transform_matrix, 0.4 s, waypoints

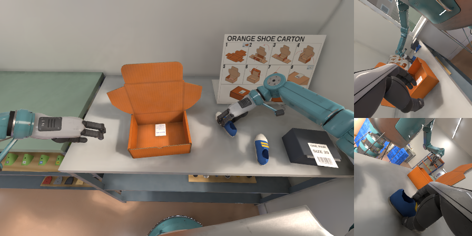R 480 -286 822, 7 24 -97, -15 96 23, 32, tips 15 20 124, 21 65 125, 4 69 125. L 415 200 950, 28 -17 -95, -1 98 -18, 37, tips 15 -21 124, 21 -72 125, 5 -73 125. Base. Head -10 52. Camera 152 -13 1331, 61 -11 -79, -17 -99 0
right matrix: -0.986 -0.155 0.070 0.480 -0.134 0.962 0.239 -0.286 -0.104 0.226 -0.968 0.822; gripper: 0.032; thumb: 0.015 0.020 0.124; index: 0.021 0.065 0.125; middle: 0.004 0.069 0.125
left matrix: -0.960 -0.012 0.278 0.415 -0.062 0.983 -0.171 0.200 -0.271 -0.181 -0.945 0.950; gripper: 0.037; thumb: 0.015 -0.021 0.124; index: 0.021 -0.072 0.125; middle: 0.005 -0.073 0.125
base: 0.000 0.000 0.000
head: -0.173 0.908

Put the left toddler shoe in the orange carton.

right matrix: -0.985 -0.155 0.070 0.478 -0.134 0.962 0.239 -0.282 -0.104 0.226 -0.968 0.893; gripper: 0.018; thumb: 0.016 0.035 0.121; index: 0.020 0.056 0.122; middle: 0.004 0.064 0.123
head: -0.171 0.908
